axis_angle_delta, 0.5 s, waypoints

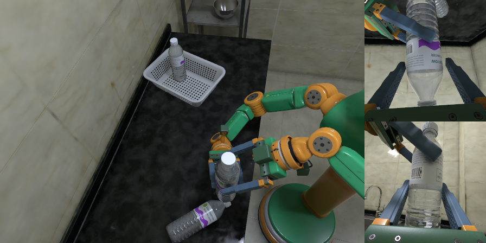R 455 -112 279, 40 72 57, 87 -49 0, 57. L 453 -122 323, 68 -40 -62, 51 86 0, 80. Camera 603 63 906, -19 -53 -83, -87 48 -11

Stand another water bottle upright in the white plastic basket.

right position: -0.1 0.1 0.2; rotation: 0.15 -0.89 0.44 0.1; gripper: 4.5
left position: 1.2 -0.8 -1.1; rotation: -0.93 0.36 0.10 0.4
